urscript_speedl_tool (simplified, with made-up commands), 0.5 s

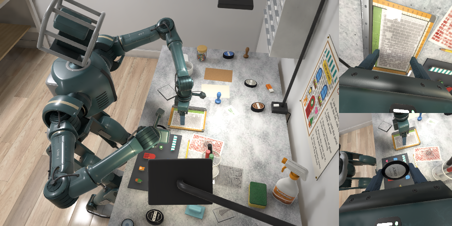R -57 875 711, 12 71 69, 98 0 -18, 69. L 53 1053 959, 0 100 0, -18 0 -98, 85. Base. Camera 1086, -1 73 68, 100 2 0

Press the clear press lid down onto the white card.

right: speedl(in_tool([0.000, 0.000, 0.000, 0.00, 0.00, 0.00]), a=5)
right: rq_move(111)
left: speedl(in_tool([0.001, 0.000, 0.032, -0.01, 0.01, 0.00]), a=5)
left: rq_move(152)
set_base([0.000, 0.000, 0.000])
